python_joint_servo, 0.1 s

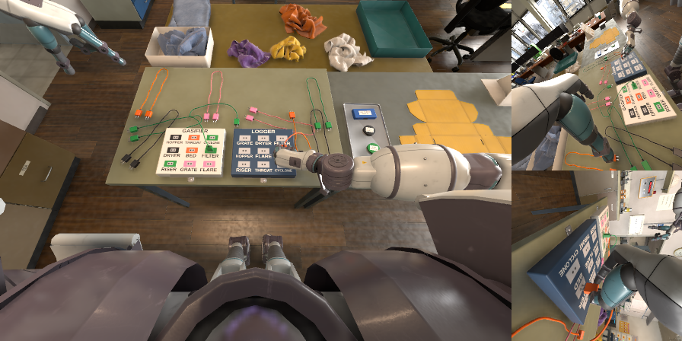R joints 61 66 -105 137 -25 -36 19, 426 -115 86, 78 1 -62, 0 100 2, 9, tips 22 37 153, 23 78 155, 9 56 78. L joints 91 81 -79 98 121 -74 -62, 560 468 348, 0 0 -100, -26 97 0, 85, tips 22 14 152, 22 -129 153, 8 -54 93. Torso joints 562. Base. Head 0 69. Camera 92 0 696, 36 0 -93, 0 -100 0
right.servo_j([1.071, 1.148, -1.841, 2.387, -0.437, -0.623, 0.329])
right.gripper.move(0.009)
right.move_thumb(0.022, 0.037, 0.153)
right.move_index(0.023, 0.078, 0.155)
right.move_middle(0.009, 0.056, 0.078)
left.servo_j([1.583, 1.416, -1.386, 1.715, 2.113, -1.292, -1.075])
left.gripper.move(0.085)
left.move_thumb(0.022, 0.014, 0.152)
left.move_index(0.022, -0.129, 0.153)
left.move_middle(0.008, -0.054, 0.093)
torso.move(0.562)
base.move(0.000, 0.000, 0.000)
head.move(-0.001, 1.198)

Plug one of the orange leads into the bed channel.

right.servo_j([1.072, 1.148, -1.841, 2.386, -0.435, -0.623, 0.328])
right.gripper.move(0.000)
right.move_thumb(0.023, 0.046, 0.151)
right.move_index(0.024, 0.069, 0.152)
left.move_thumb(0.021, 0.014, 0.152)
left.move_index(0.023, -0.130, 0.153)
left.move_middle(0.008, -0.054, 0.094)
